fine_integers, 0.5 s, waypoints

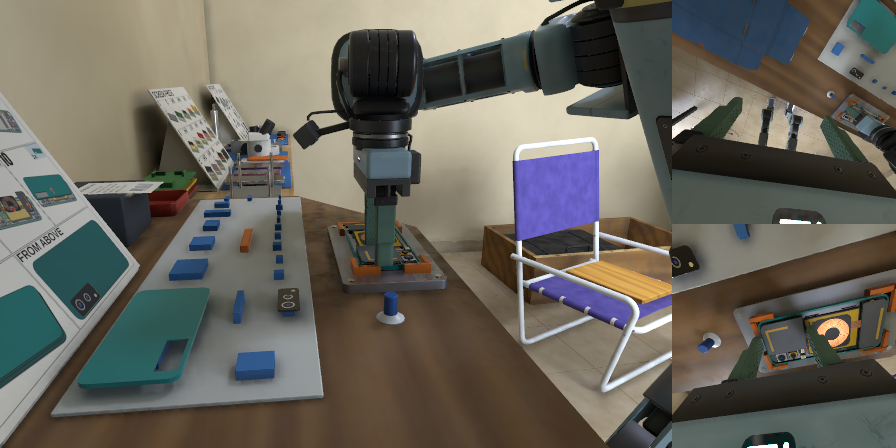R 433 -229 31, 0 0 -100, -26 -97 0, 61. L 500 73 284, 0 0 -100, 0 -100 0, 110. Base. Camera 669 261 226, -33 -90 -30, -94 35 -1
43295,-22876,3130,-31129,4099,1,6081,49992,7261,28414,31414,6,8,11000,0,0,0

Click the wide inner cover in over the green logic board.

43295,-22894,3619,-31128,4098,-4,6081,49993,7263,28414,31414,6,9,11000,-4,-8,0
